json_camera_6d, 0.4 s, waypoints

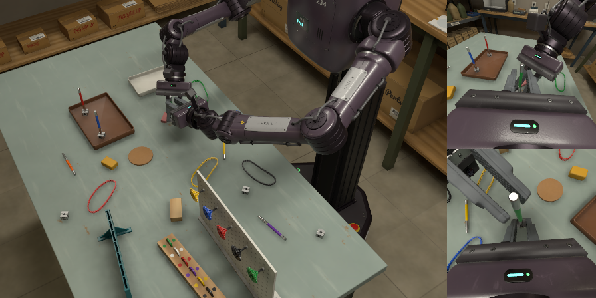R -165 -101 1637, -5 99 12, -100 -6 7, 19. L -159 -145 1571, -60 -36 71, 78 -46 42, 21. Base. Camera 1191, -1 -68 -73
{"right": {"position": [-0.165, -0.101, 1.637], "rotation": [-0.079, 0.114, -0.990, -0.996, -0.057, 0.073], "gripper": 0.019}, "left": {"position": [-0.159, -0.145, 1.571], "rotation": [-0.176, -0.808, -0.562, 0.781, -0.463, 0.420], "gripper": 0.021}, "base": [0.000, 0.000, 0.000]}

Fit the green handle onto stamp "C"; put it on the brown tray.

{"right": {"position": [-0.165, -0.101, 1.638], "rotation": [-0.079, 0.117, -0.990, -0.996, -0.056, 0.073], "gripper": 0.000}, "left": {"position": [-0.156, -0.142, 1.568], "rotation": [-0.176, -0.809, -0.561, 0.781, -0.462, 0.421], "gripper": 0.023}, "base": [0.000, 0.000, 0.000]}
